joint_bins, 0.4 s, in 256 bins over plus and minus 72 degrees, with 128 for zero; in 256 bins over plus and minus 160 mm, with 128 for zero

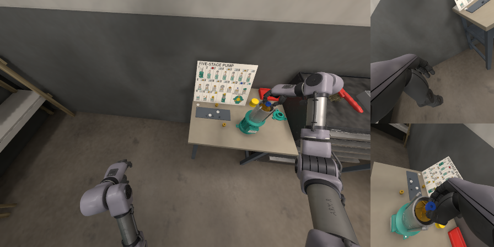R joints 42 42 73 61 -92 -41, 580 -522 1038, -1 -1 -100, 82 57 -1, 16, tips 14 33 123, 22 65 124, 5 62 125, -11 40 61, -27 37 55. L joints -15 -8 140 -7 -88 -9, 347 262 915, -1 6 -100, -100 2 1, 59, tips 15 -10 125, 24 -84 126, 5 -84 125, -14 -85 122, -36 -84 109. Torso joints 478. Base. Camera 225 -9 1574, 48 -7 -87, -14 -99 0

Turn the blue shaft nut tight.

113 116 154 67 133 218 3 127 122 133 128 132 130 128 132 130 128 129 126 128 129 126 128 128 128 128 128 128 159 128 128 128 128 128 128 128 128 128 128 128 128 128 128 128 128 128 128 128
